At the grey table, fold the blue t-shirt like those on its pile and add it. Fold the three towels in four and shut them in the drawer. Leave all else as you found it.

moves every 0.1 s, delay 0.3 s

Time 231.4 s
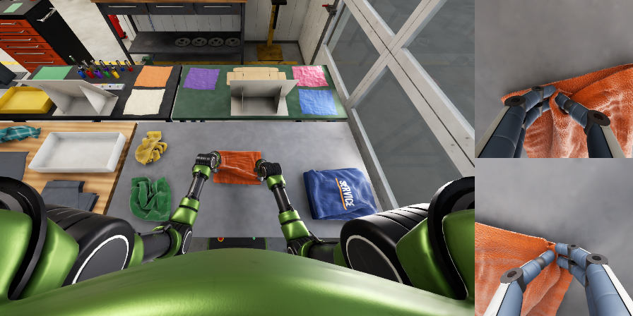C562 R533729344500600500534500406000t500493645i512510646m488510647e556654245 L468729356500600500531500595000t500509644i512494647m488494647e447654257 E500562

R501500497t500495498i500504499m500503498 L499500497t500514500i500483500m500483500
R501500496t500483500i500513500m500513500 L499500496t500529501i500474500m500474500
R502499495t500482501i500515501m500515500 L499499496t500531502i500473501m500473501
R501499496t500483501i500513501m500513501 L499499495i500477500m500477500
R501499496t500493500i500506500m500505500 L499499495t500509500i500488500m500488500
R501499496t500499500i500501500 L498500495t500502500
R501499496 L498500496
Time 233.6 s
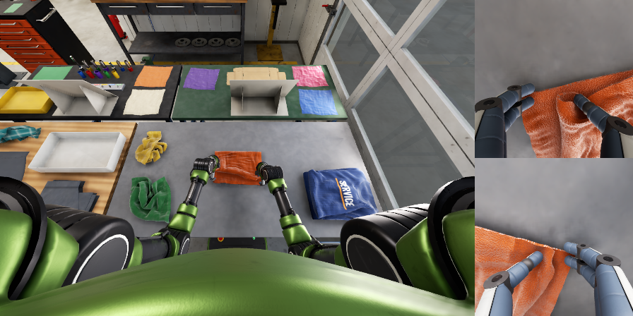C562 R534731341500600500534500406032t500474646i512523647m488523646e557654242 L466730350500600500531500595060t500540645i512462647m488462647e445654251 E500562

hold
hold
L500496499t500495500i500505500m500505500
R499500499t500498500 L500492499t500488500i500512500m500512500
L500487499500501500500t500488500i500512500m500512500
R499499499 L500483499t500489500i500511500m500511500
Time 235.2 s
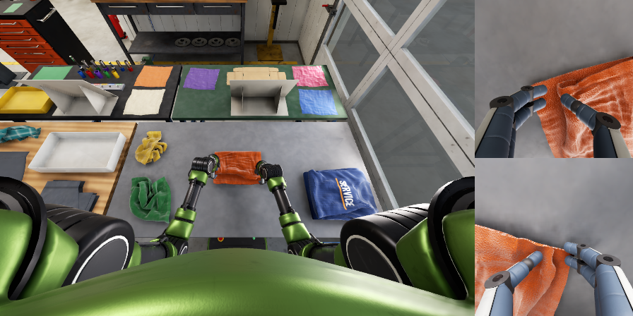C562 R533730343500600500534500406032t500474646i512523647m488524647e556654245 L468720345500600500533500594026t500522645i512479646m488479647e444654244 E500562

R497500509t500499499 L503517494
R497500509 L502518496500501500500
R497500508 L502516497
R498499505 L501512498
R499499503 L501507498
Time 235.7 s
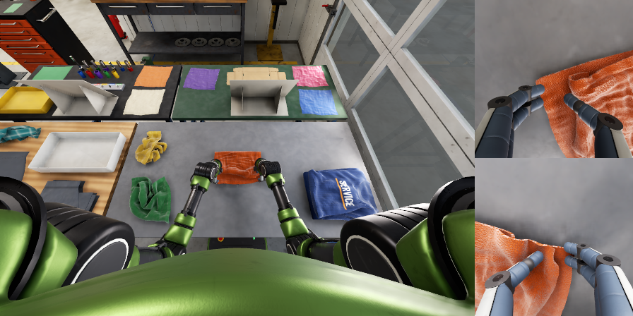C562 R532730347500600500534500406031t500475645i512523647m488524647e555654249 L471724341500600500534500594029t500524645i512477647m488477647e443654242 E500562

hold
Rt500500501
R500500499 L500500499
hold
hold
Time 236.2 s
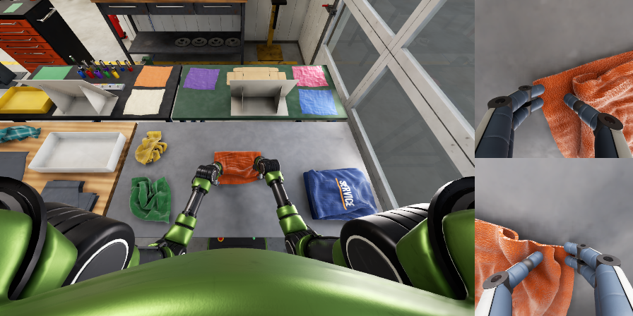C562 R531730349500600500534500406032t500475645i512523647m488524647e555654251 L471728340500600500535500594029t500524645i512477647m488477647e443654242 E500562

hold
R499497499502500500500
R498494498506499500500
R497491497510498500500
R495490496513497500500
R493496494514497500500
R492503493513497499500
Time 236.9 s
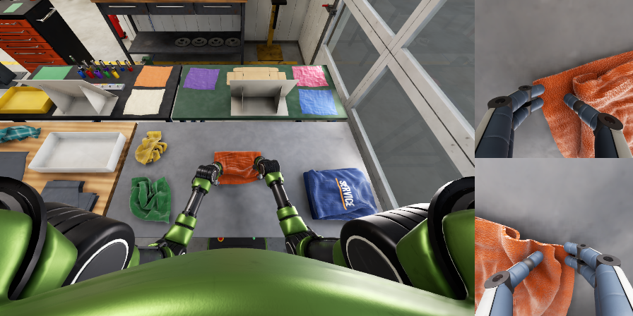C562 R531729349500600505535505407032t500475646i512523647m488524647e556654247 L471729340500600500535500594029t500524645i512477647m488477647e443654242 E500562

R493507493511498499500
R494507495508499500500
R496504496
hold
hold
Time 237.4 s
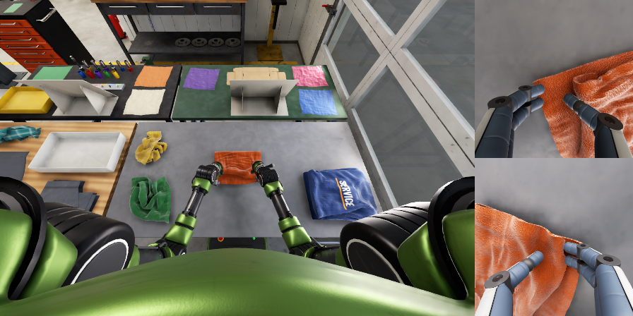C562 R528729348500597522539521410032t500475646i512524647m488524647e558654240 L471729340500600500535500594029t500524645i512477647m488477647e443654242 E500562

R500500499
hold
hold
Rm500501501
Rm500502501
hold
R500501499
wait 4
Rm500503501
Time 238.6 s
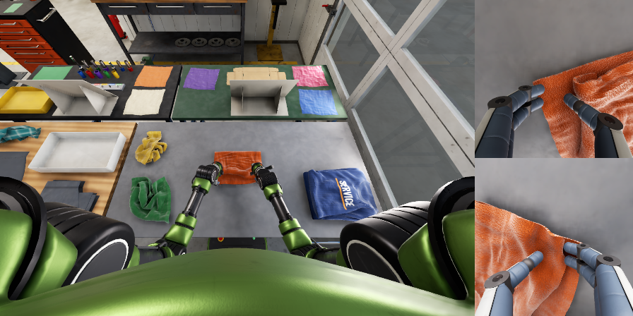C562 R527730347500597524539522410032t500475646i512523647m488523647e558654239 L471729340500600500535500594029t500524645i512477647m488477647e443654242 E500562

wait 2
R501501495
R501501491
R501501487
R501501485m500504501
R501501484
R502501485m500505501
R502501485
R502501486500499500500
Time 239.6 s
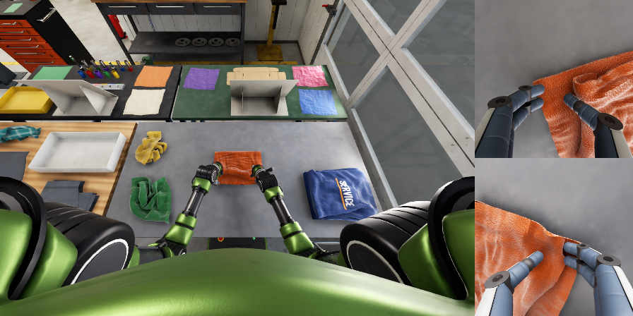C562 R528730343500597524538522410031t500475646i512523647m488523646e559653235 L471729340500600500535500594029t500524645i512477647m488477647e443654242 E500562

R501501490m500506501
hold
hold
R500501497
Ri500501500
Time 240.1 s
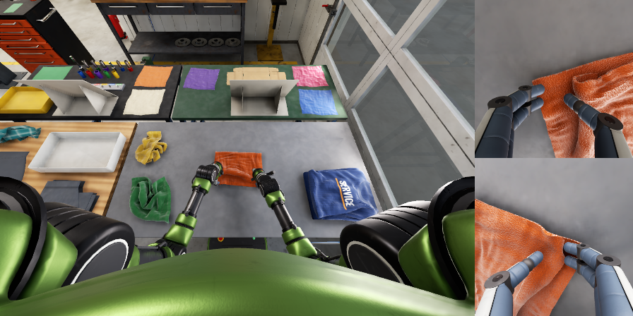C562 R528730339500597524539522411032t500475646i512523647m488523646e561653232 L471729340500600500535500594029t500524645i512477647m488477647e443654242 E500562

hold
R500499497500499499500t500501500i500499500m500502501
R500496496498496498500i500499500
R500491495497492497500 L500499498
R500486494495487497500m500501501
R499486493494483497500m500499500 L500500497500501500500
R499489493494481497500 L500500498
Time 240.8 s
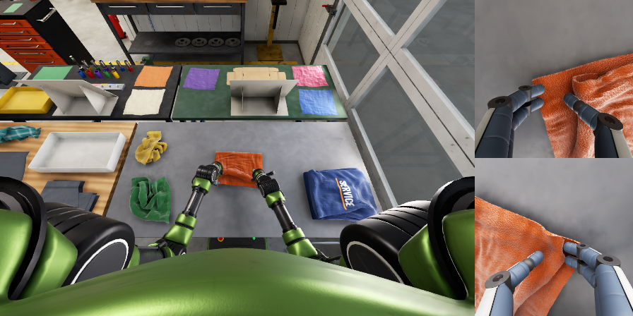C562 R528729338501598522543520412031t500476646i512523646m488525647e561652231 L471729340500600500535500594029t500524645i512477647m488477647e443654242 E500562

R499494493495480498500
R500496493496480498500
R500498493496479498500m500499500
R500498493496479498500
R500498493496480498500 L500499499
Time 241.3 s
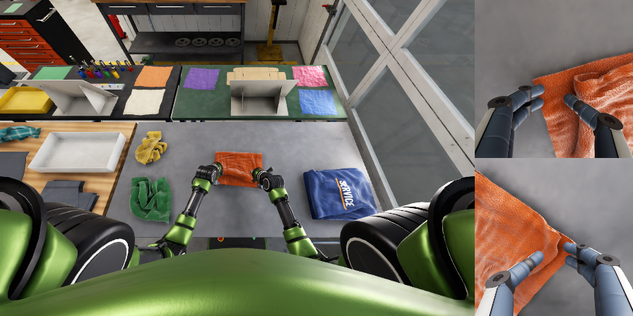C562 R528725335500599514565511425031t500476646i512523646m488524647e559653232 L471729340500600500535500594029t500524645i512477647m488477647e443654242 E500562

R500498494496480498500
R500499494496480498500
R500499493496480498500
R500500493496480498500
R500501493496480498500
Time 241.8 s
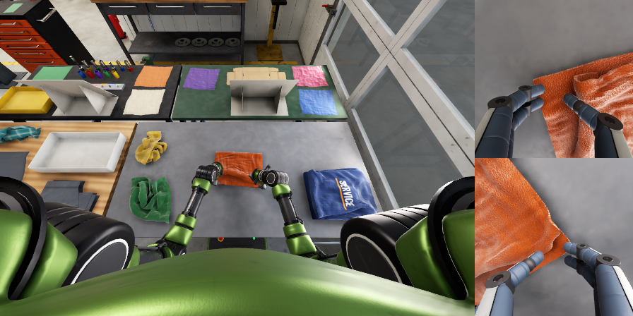C562 R528724332500600509585505447030t500476646i512523646m488523647e558653235 L471729340500600500535500594029t500524645i512477647m488477647e443654242 E500562

R500505495496480499500 L500500499
R501510495496480499500 L500501499500501500500
R501513496496482500500 L500502499
R501512497497485500500 L500502499500501500500
R501509498498489500500 L500501498500501500500
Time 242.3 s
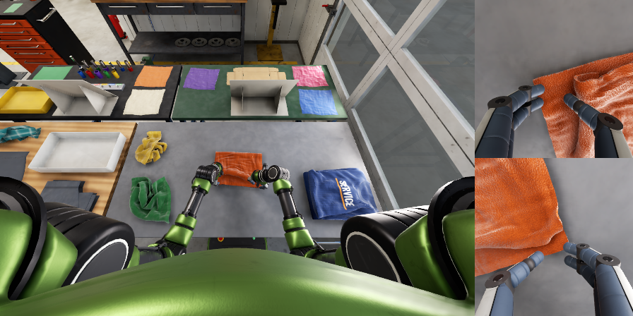C562 R528726330500600503597500474030t500476646i512523646m488523647e556654240 L471729339500600500536500593029t500524645i512477647m488477647e443654242 E500562

hold
hold
hold
hold
R500500499 L500500500
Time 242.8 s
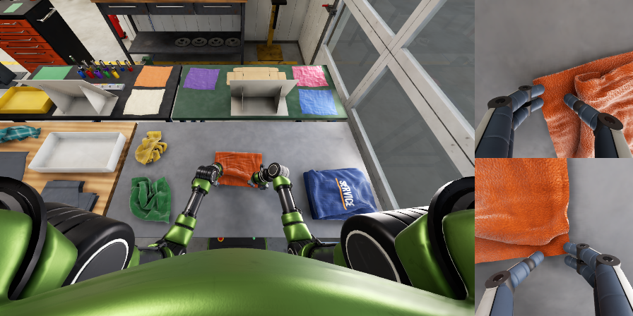C562 R529730329500600500599500489030t500476646i512523646m488523647e556654244 L471729339500600500537500593029t500524645i512477647m488477647e443654242 E500562

R500501499 L500501500
R500503499 L500502500
R500503499 L500503499
R500503499 L500503499
R500503499 L500503499
R500504499 L500503499
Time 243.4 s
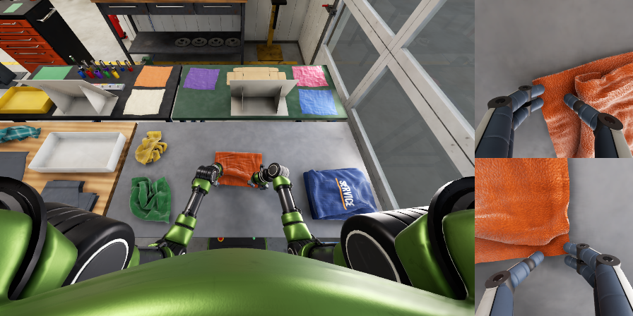C562 R529731329500600500599500489030t500476646i512523646m488523647e556654244 L471730339500600500537500593029t500524645i512477647m488477647e443654242 E500562

R500504499 L500504499
hold
hold
R500503499
Li500499500
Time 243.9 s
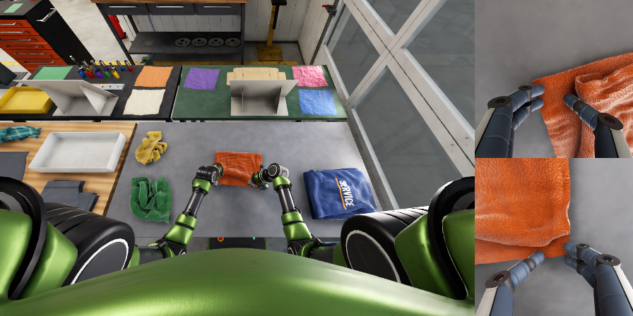C562 R529731330500600500599500489030t500476645i512523646m488523647e556654245 L471731340500600500537500593029t500524645i512477646m488477647e443654243 E500562

Rt500499500 Lt500501501
Ri500500501
R500503499t500504500i500497501m500495500 Lt500497501i500503501m500504500
R499503499i500496500 L500503500t500495500i500504500m500505500
R497502499i500495500m500494499 L501503501t500495500m500505500
R496502499t500504500i500495500m500494500 L501503502t500494500i500505500m500505500
R496502500t500504500i500496500m500495500 L501502502t500495500i500504500m500505500
R496503500t500504500i500496500m500495500 L501502502t500495500i500504500m500505500
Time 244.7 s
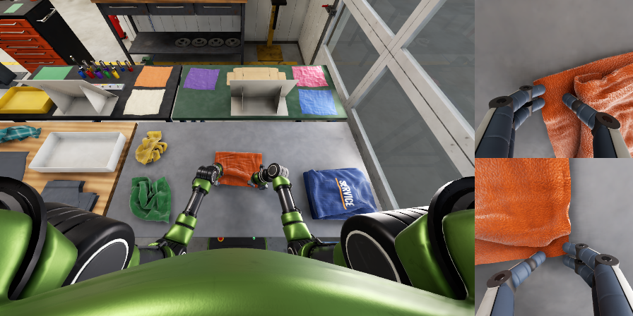C562 R528731330500600501599500489023t500480645i512520646m488519647e556654245 L471731340500600500537500593023t500520646i512480646m488481647e443654243 E500562

R496502499t500504501i500496501m500495500 L501503502t500495500i500504500m500505500
R496502499t500503501m500495500 L501503502t500495500i500504500m500505500
R496502499t500503501i500496501m500495500 L501502502t500495500m500505500
R496502499t500504500i500495500m500494500 L501502502t500495500i500504500m500505500
R496502499t500505500i500495500m500494500 L501503502t500495500m500505500
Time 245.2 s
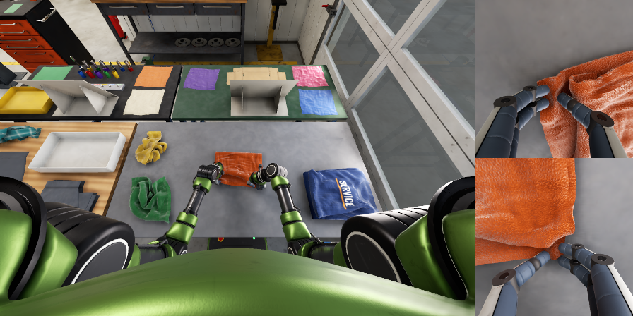C562 R527731330500600500599500489010t500486645i512515647m488512647e556654245 L472731342500600500537500593009t500513645i512486646m488487646e444654245 E500562

Ri500495500m500494500 L501503501t500495500i500504501m500505500
R498503499t500504500i500495500m500494499 Lt500495500m500503500
Rt500505500i500495500m500492499 L500503499t500499500i500505500m500501499
R499503499t500501500i500497500m500496499 L500503499i500507499
Rt500510496i500492497m500488495 Lt500497499i500503499m500504499
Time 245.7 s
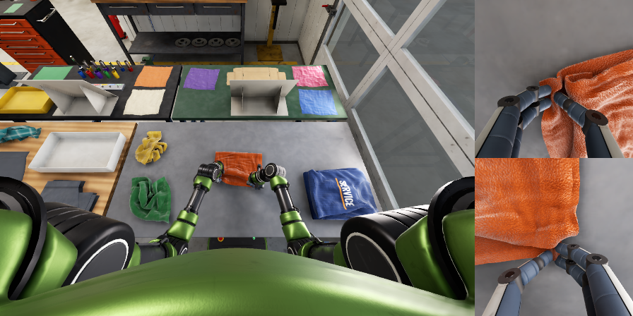C562 R525731330500600500599500489001t500490646i512510647m488507648e556654245 L472731343500600500537500593002t500508646i512488647m488489648e444654246 E500562

R500503499t500520489i500484492m500480490 L500502499t500487494i500509496m500511496
Rt500527484i500478489m500475486 Lt500479489i500516493m500518493
R500502499t500526485 Lt500473484i500521490m500522489
L500502498
Rt500524486m500478488
Lt500475485
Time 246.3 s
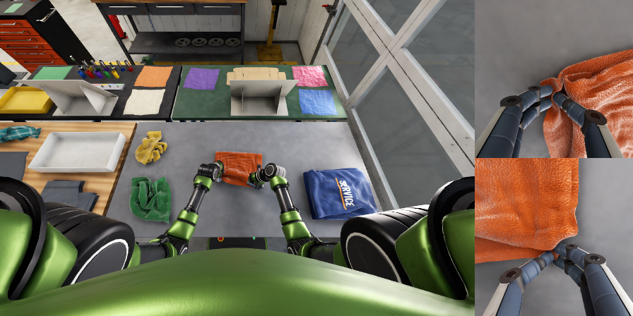C562 R525731330500600500599500489000t500493645i512508646m488504647e556654245 L473731343500600500537500593000t500507645i512491647m488491647e444654246 E500562

hold
R500497500 L500498498
R501490502500500502500 L500492500500501500500
R501478506500500505500 L500482502500502500500
R502465510500500507500 L500470506500503500500
R502456512500501509500 L501462507500503500500
R502453513500501509500 L501458508500503500500
R502452514500501510500 L501458508500503500500
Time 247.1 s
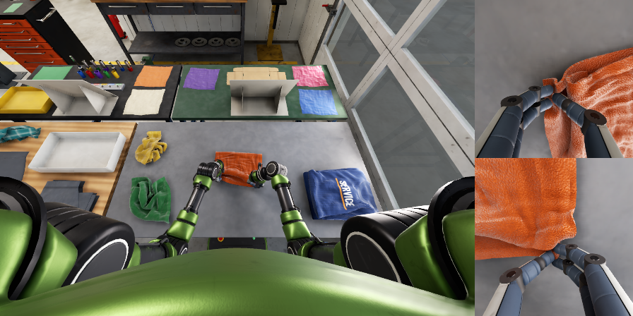C562 R525725331496600500599504489000t500493645i512508646m488503647e556654245 L473726344500600500539500592000t500506645i512491647m488491647e444654245 E500562

R502452514500500510500 L501458509500503500500
R502451514499500510500 L501457508500503500500
R502451513499501510500 L500456508500503500500
R502452513499501510500 L500454508500503500500
R502452513499502511500 L500453508500503500500
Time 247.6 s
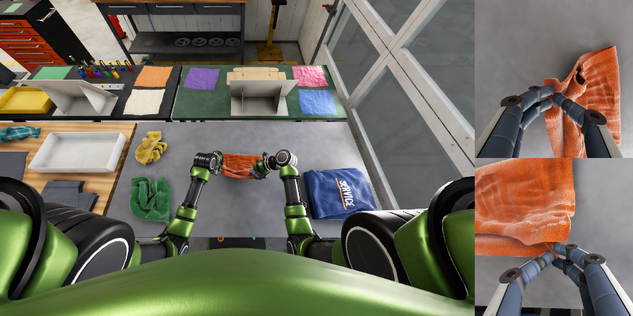C562 R526705337482598500598518488000t500493645i512507646m488503647e555654249 L473708347500600500543500590000t500506645i512491647m488491647e445654248 E500562

R502452513500502511500 L500453507500503500500
R502452512499502511500 L500453508500503500500
R501451512499502511500 L499453507499503500500
R501451512499502511500 L499452507500503500500
R501451510500502511500 L499452505500503500500
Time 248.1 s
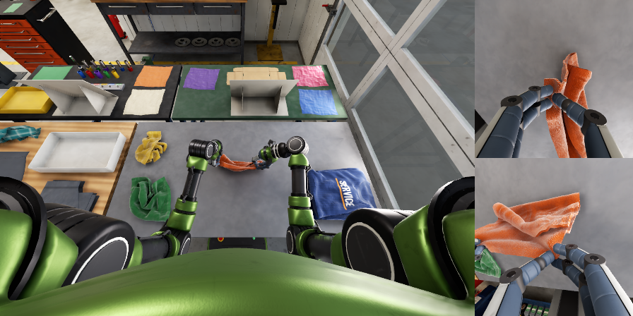C562 R526685343467594500593533485000t500493645i512507646m488502646e556654256 L473689351500600500547500588000t500506645i512491647m488491647e446654253 E500562

R501451507500501511500 L500452502
R501451501500501511500 L500451498500502500500
R501451496500500512500i500481491 L500451492499502500500
R501451491500500512500 L500450489499502500500
R501451490500500512500 L500451487499502500500
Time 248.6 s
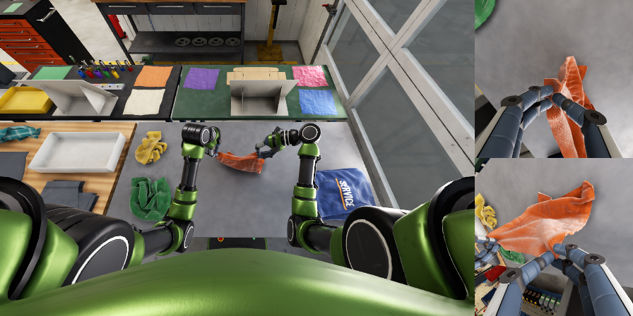C562 R526664347452588500586547483000t500493645i512507646m488501646e557653264 L473669353500600500550500587000t500506645i512491647m488491647e448653262 E500562

R500456490500500511500 L499455488500502501500
R500464491500500509500 L499463490
R500475494500499506500 L499474493500501500500
R500486496
hold
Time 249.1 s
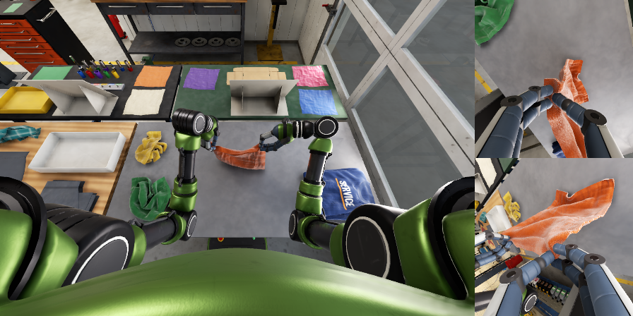C562 R526644344438579500578561483000t500493645i512507646m488501646e559652266 L473649349500600500552500585000t500506645i512491647m488491647e450651271 E500562

R499498499500500501500 L500498498
hold
hold
hold
R500499498
